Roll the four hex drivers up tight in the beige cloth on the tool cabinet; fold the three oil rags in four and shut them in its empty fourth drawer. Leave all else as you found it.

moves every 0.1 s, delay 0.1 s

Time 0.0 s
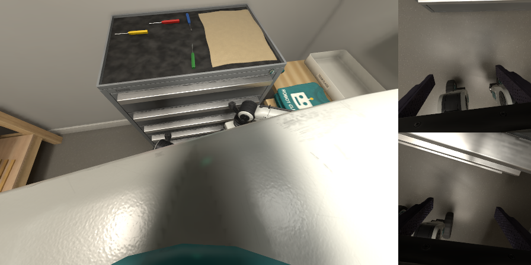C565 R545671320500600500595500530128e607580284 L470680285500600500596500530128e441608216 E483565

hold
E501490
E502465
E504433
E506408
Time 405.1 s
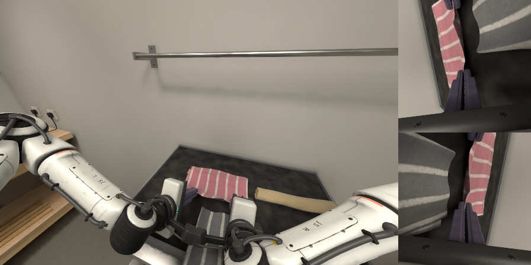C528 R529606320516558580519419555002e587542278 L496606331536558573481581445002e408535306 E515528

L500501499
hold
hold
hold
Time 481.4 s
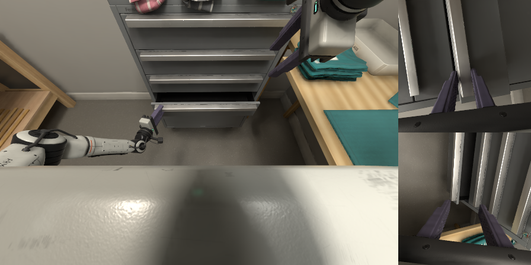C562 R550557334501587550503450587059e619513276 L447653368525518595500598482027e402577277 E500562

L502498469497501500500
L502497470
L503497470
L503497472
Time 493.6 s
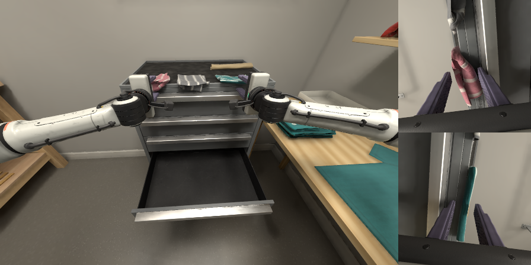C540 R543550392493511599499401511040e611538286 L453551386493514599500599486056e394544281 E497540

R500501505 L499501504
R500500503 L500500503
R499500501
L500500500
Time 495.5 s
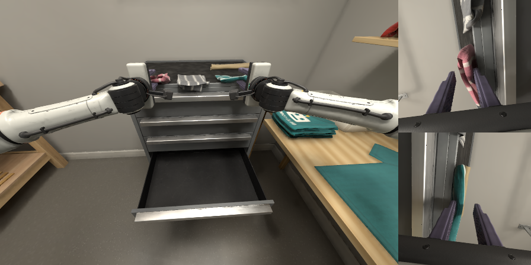C540 R542544394493511599499401511037e610535287 L453544388493514599501599486038e394541282 E497540

R500501507 L500500504
R499501506 L500501504
R499500504
hold
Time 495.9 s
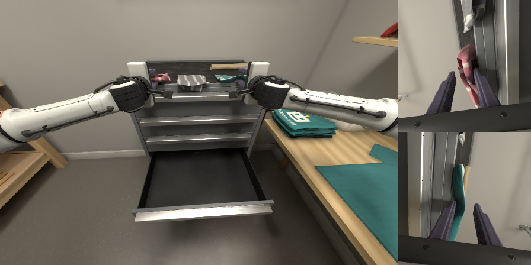C540 R542544397493511599499401511037e609536288 L453544390493514599501599486038e395541282 E497540

R500501500
R500501500500500500493 L500500501500500500492
hold
L500500500
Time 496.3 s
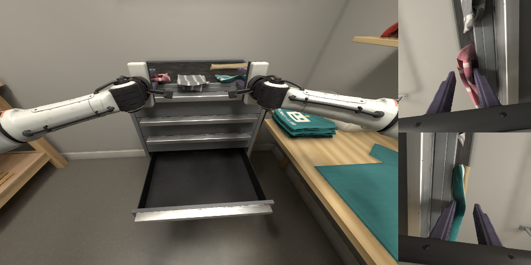C540 R542544397493511599499401511037e609536288 L453544390493514599501599486038e395541282 E497540

hold
hold
hold
R500500500500500500494 L499500500500500500493
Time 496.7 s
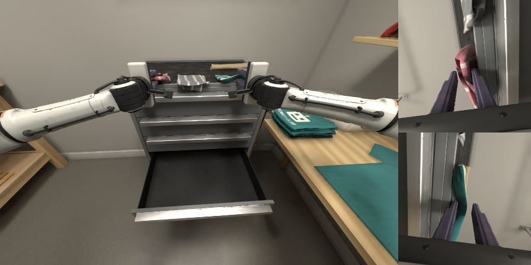C540 R542544397493511599499401511030e609536288 L453544390493514599501599486030e395541282 E497540

R500501500 L499501500
R500502500500500500494 L500503500500500500493
R500503500 L501503499
R500503499500500500493 L501503499500500500495
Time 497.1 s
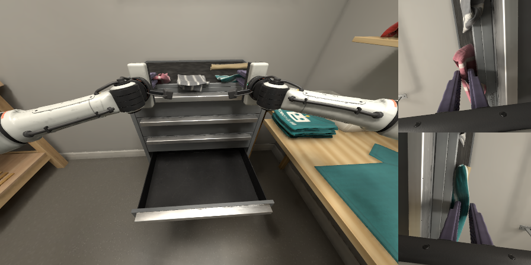C540 R542545397493511599499401511018e609536288 L453545390493514599501599486016e395541282 E497540

R500503499 L500503500
R500503500501500500496 L500504500500500500496
R500503500 L500504500
R500503500 L500503499500500500497
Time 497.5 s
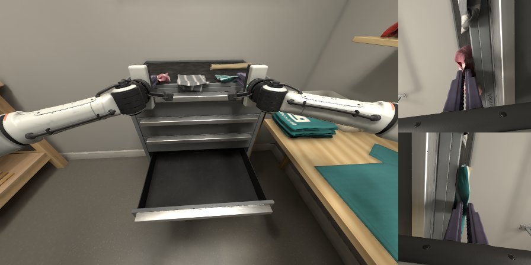C540 R542546397493510599499400510010e609537288 L453547390493514599501599486005e395542282 E497540

R500503500 L500503499
R500503500499500500497 L500503500
R500503500 L500502500
R500501500500500500497e500497500
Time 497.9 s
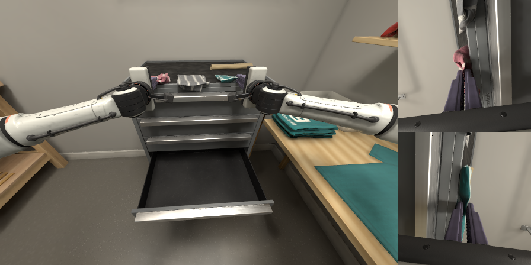C540 R542547397493510599499401510009e609538288 L453548389493514599501599486003e395543282 E497540

L500500500500500500504
hold
hold
hold
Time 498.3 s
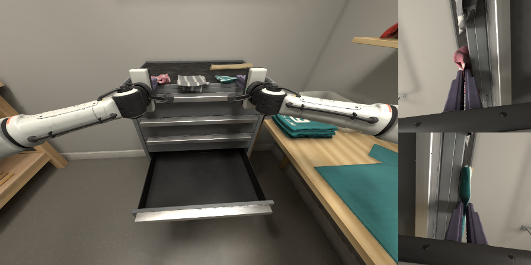C540 R542548397493510599499401510008e609537288 L453548389493514599501599486004e395543282 E497540

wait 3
R500498499499500500500 L500499499499500500500
R500497497497500500500 L500497498497500500500
R501494496495500500500 L499493496495500500500
R501491495493500500500 L500491494493500499500
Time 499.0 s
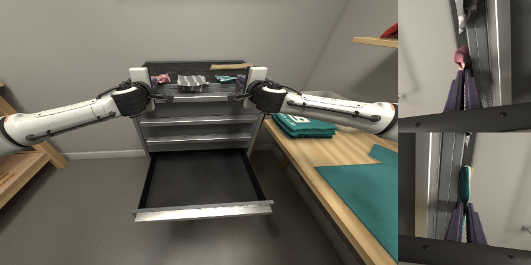C540 R542547396493513599499401513008e609535287 L453548389493517598501599483004e395541282 E497540

R500490493492500500500 L500489493492500499500
R500491492492499499500 L500490492492500500500
R501492493492500499500 L500490491492500500500
R501491493492500500500 L500490492492500499500
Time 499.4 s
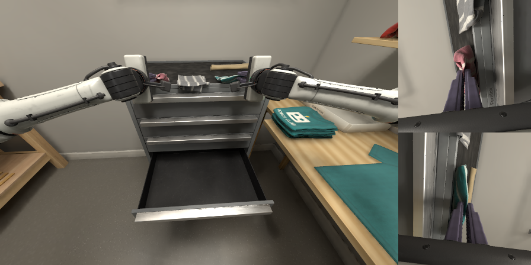C540 R542543393493525597498403525008e610529286 L453543386493528596502596472004e395535282 E497540

R500491492491500500500 L501490492492500499500
R501491492491500499500 L500490492492500500500
R500490492491500499500 L500488491492500500500
R501490491491500500500 L500488491491500499500
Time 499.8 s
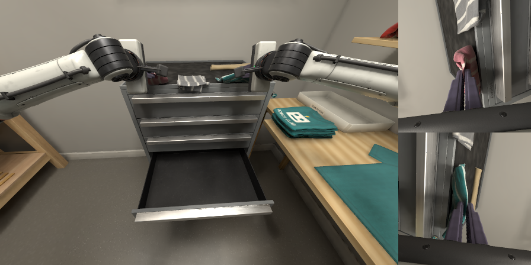C540 R543539390493537593497407537008e609523286 L453539382494539592502592461004e396530282 E497540

R501489491491500500500e497484497 L500487491491500499500e505482500
R501489491491500499500 L500487491491500500500
R501490491491500499500 L500488490491500500500
R501492490491500499500 L500489490491500499500
